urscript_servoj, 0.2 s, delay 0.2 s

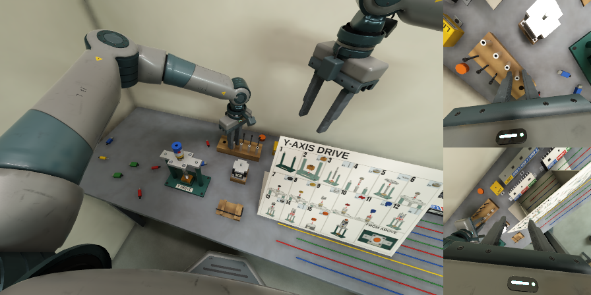R joints 111 41 -88 116 -69 97 -43, 505 -179 1107, 0 0 -100, -87 -50 0, 61. L joints 98 15 -115 91 -83 67 122, 617 32 843, 0 0 -100, -75 66 0, 26. Torso joints 677. Base. Head 9 50. Camera 132 11 1397, 63 10 -77, 15 -99 0
servoj([1.9375, 0.7135, -1.5393, 2.0245, -1.2055, 1.6891, -0.7562]) # right
rq_move(134) # right
servoj([1.7022, 0.2574, -2.0110, 1.5859, -1.4420, 1.1654, 2.1207]) # left
rq_move(203) # left
set_torso([0.677])
set_base([0.000, 0.000, 0.0000])
set_head([0.1513, 0.8721])

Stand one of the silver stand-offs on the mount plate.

servoj([1.7066, 0.2584, -2.0083, 1.5864, -1.4367, 1.1705, 2.1186]) # left
rq_move(255) # left
set_base([0.000, 0.000, -0.0001])
set_head([0.1513, 0.8697])
